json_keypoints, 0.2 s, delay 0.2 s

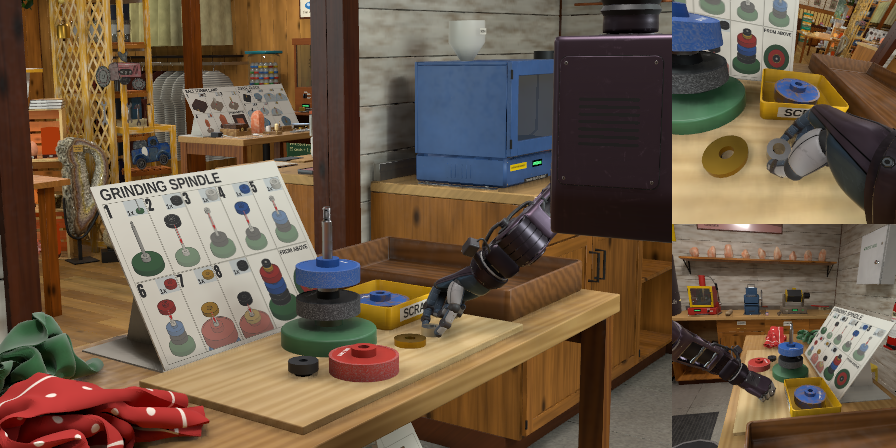R 422 -252 884, 26 43 -86, 86 -52 0, 15, tips 13 20 105, 13 59 105, 6 36 62, -9 34 55, -18 33 50. Base. Camera -282 1151 1325, 53 -83 -17, -85 -53 -2
{"arm": {"points": [391.0, -304.1, 988.1, 407.2, -243.2, 884.4, 437.3, -261.4, 884.4], "thumb": [13.0, 19.8, 104.6], "index": [12.6, 58.9, 105.1], "middle": [5.6, 36.2, 62.1], "ring": [-8.6, 33.9, 55.3], "little": [-18.1, 32.8, 49.8]}, "base": [0.0, 0.0, 0.000]}

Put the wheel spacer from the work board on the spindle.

{"arm": {"points": [391.5, -303.6, 996.5, 414.2, -246.7, 892.8, 431.4, -257.2, 892.8], "thumb": [13.1, 25.8, 102.6], "index": [13.6, 52.9, 104.1], "middle": [5.7, 36.3, 56.8], "ring": [-8.6, 33.9, 51.2], "little": [-17.6, 32.8, 46.3]}, "base": [0.1, 0.1, 0.000]}
